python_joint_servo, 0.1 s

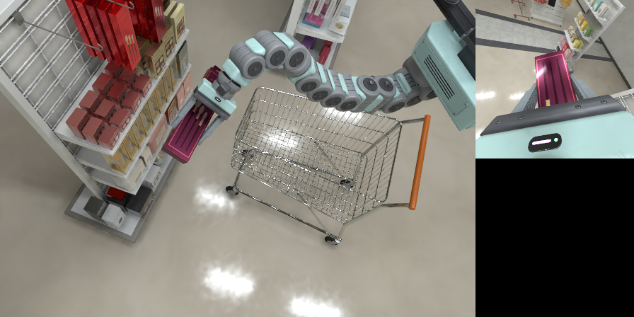R joints -89 35 4 10 23 -32 120, 81 821 1582, -31 72 -63, 55 67 50, 73. Torso joints 489. Base. Camera -389 895 2433, 38 -19 -91, -29 -95 8
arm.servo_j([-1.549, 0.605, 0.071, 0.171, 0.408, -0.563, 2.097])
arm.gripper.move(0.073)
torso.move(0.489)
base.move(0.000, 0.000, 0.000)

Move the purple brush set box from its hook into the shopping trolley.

arm.servo_j([-1.539, 0.583, 0.081, 0.179, 0.419, -0.551, 2.102])
arm.gripper.move(0.068)
